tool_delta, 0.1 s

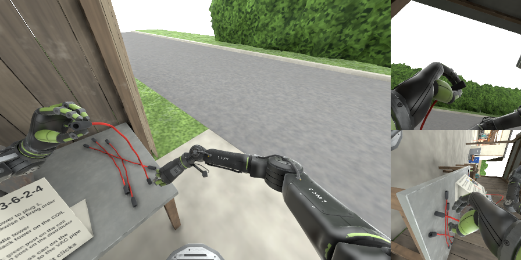R -158 570 321, -66 65 38, -51 -1 -86, 34, tips 15 23 124, 24 71 125, 6 71 125, -10 40 66, -21 39 60. L -263 189 232, 100 -2 -8, -2 86 -50, 14, tips 14 -32 124, 23 -61 125, 7 -61 125, -10 -43 56, -22 -42 51. Base. Head 0 41. Camera 676, 0 66 75, 100 0 0

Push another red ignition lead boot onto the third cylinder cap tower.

R500501501500499500501t500500500i500500500m500500500r500500499l501500500 L500500500500500500486t503480493i499509497m499509496r500500500l501501501 B500500500
